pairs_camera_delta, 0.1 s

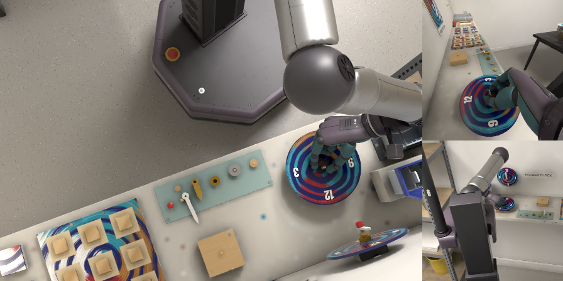R 237 51 1262, -16 67 73, -97 -25 2, 6, tips 18 33 125, 17 64 128, 6 44 69, -10 41 61, -21 40 55. Base. Camera 1320, 1 -13 -99

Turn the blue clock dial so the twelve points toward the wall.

position x=+1 y=+0 z=+3 rotation rx=+0.2 ry=+0.3 rz=-0.1 grip=+30 thumb thumb_x=-3 thumb_y=-24 thumb_z=+2 index index_x=-2 index_y=+20 index_z=+1 middle middle_x=+0 middle_y=+0 middle_z=-3 ring ring_x=+0 ring_y=+0 ring_z=-3 little little_x=+0 little_y=+0 little_z=-2 | base forward=+0 left=+0 turn_left=+0.0
